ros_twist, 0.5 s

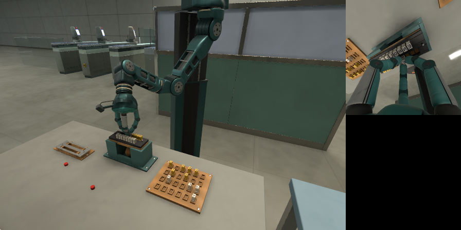R 314 -463 126, 0 0 -100, -97 24 0, 9, tips 0 -13 152, 11 7 153, -11 6 153. Base. Camera 938 -493 486, -85 30 -43, 33 94 2

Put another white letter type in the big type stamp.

twist: {linear: {x: 0.000, y: 0.000, z: 0.000}, angular: {x: 0.00, y: 0.00, z: 0.00}}
gripper: {position: 0.011}
thumb: {thumb_x: 0.000, thumb_y: -0.008, thumb_z: 0.003}
index: {index_x: 0.010, index_y: 0.009, index_z: 0.005}
middle: {middle_x: -0.010, middle_y: 0.007, middle_z: 0.004}
cmd_vel: {linear: {x: 0.000, y: 0.000}, angular: {z: 0.000}}
